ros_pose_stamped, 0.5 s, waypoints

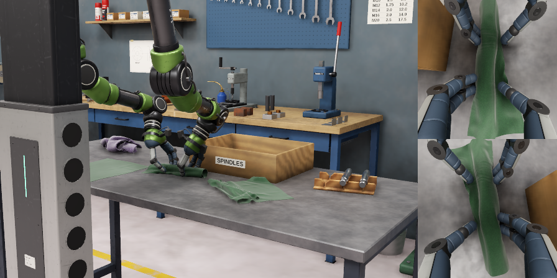R 463 -35 22, 16 42 -89, 98 -1 18, 36, tips 0 -27 145, 12 26 146, -12 27 146. L 463 60 22, 16 -42 -89, -98 0 -18, 35, tips 0 27 146, 12 -26 147, -12 -26 147. Base. Camera -971 -1190 458, 79 59 -17, 60 -80 0
right_pose: {position: {x: 0.4634, y: -0.0345, z: 0.0223}, orientation: {x: -0.677, y: -0.699, z: -0.214, w: 0.090}}
right_gripper: {position: 0.0360}
right_thumb: {thumb_x: 0.0000, thumb_y: -0.0270, thumb_z: 0.1451}
right_index: {index_x: 0.0115, index_y: 0.0256, index_z: 0.1465}
right_middle: {middle_x: -0.0115, middle_y: 0.0265, middle_z: 0.1465}
left_pose: {position: {x: 0.4630, y: 0.0595, z: 0.0223}, orientation: {x: 0.674, y: -0.701, z: 0.214, w: 0.092}}
left_gripper: {position: 0.0354}
left_thumb: {thumb_x: 0.0000, thumb_y: 0.0266, thumb_z: 0.1455}
left_index: {index_x: 0.0115, index_y: -0.0261, index_z: 0.1468}
left_middle: {middle_x: -0.0115, middle_y: -0.0256, middle_z: 0.1468}
base: {forward: 0.0000, left: 0.0000, turn_left: 0.000}

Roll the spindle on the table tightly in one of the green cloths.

right_pose: {position: {x: 0.4011, y: -0.0362, z: 0.0223}, orientation: {x: -0.676, y: -0.699, z: -0.215, w: 0.091}}
right_gripper: {position: 0.0259}
right_thumb: {thumb_x: 0.0000, thumb_y: -0.0198, thumb_z: 0.1447}
right_index: {index_x: 0.0115, index_y: 0.0204, index_z: 0.1457}
right_middle: {middle_x: -0.0115, middle_y: 0.0209, middle_z: 0.1460}
left_pose: {position: {x: 0.4010, y: 0.0576, z: 0.0224}, orientation: {x: 0.674, y: -0.701, z: 0.215, w: 0.092}}
left_gripper: {position: 0.0207}
left_thumb: {thumb_x: 0.0000, thumb_y: 0.0180, thumb_z: 0.1442}
left_index: {index_x: 0.0115, index_y: -0.0189, index_z: 0.1454}
left_middle: {middle_x: -0.0115, middle_y: -0.0181, middle_z: 0.1457}
base: {forward: -0.0001, left: -0.0001, turn_left: 0.000}
